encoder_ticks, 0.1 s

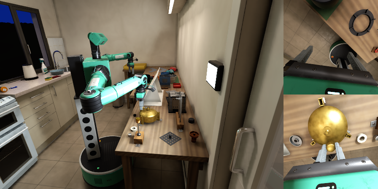R joints 116 101 -115 138 88 -94 63, 327 -435 104, -1 1 -100, -43 -90 -1, 27. L joints 110 83 -100 125 -83 97 -129, 423 417 178, 0 0 -100, 15 -99 -1, 110. Torso joints 620. Base. Camera 108 -1357 566, 22 91 -36, 97 -25 -5
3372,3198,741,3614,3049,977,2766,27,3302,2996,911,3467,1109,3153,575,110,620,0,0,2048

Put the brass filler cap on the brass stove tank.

3362,3200,748,3617,3047,982,3068,0,3302,2996,910,3467,1109,3153,575,110,620,0,0,2048
